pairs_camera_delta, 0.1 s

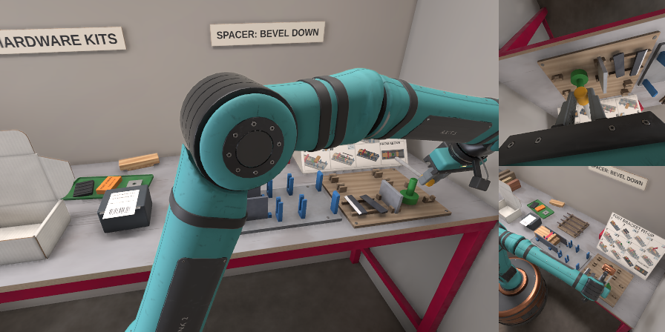R 477 36 726, -7 52 85, -99 10 -14, 22. Camera 510, -2 -87 -49

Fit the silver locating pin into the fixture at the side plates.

position x=-67 y=+10 z=-24 rotation rx=+0.0 ry=-0.2 rz=+0.2 grip=-22
